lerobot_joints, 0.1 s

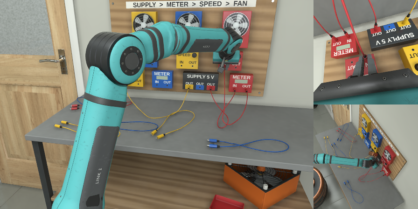R joints 10 16 80 34 45 -48, 969 -64 211, 70 28 -66, -37 93 0, 12. Camera -182 -471 499, 76 53 -37, 57 -82 -2
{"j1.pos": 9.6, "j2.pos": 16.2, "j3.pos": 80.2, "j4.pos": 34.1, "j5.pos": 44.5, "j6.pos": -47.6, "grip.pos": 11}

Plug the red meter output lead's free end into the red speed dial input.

{"j1.pos": 9.2, "j2.pos": 17.1, "j3.pos": 79.0, "j4.pos": 33.7, "j5.pos": 44.5, "j6.pos": -46.8, "grip.pos": 0}
